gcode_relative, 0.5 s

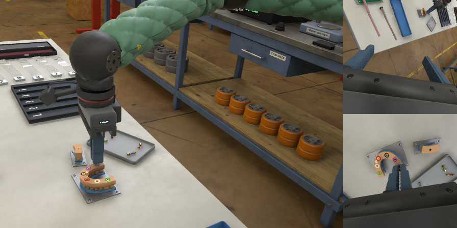R 922 -546 850, 0 0 -100, -30 -95 0, 5. L 799 32 1055, 26 -69 -68, -65 -64 40, 110. Camera 1231 -39 1255, -63 -63 -45, -73 67 9

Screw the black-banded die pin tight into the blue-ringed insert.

T1 G91 G1 X-0.1 Y0.0 Z0.0 A-0.1 B-0.2 C-60.2 S5.4
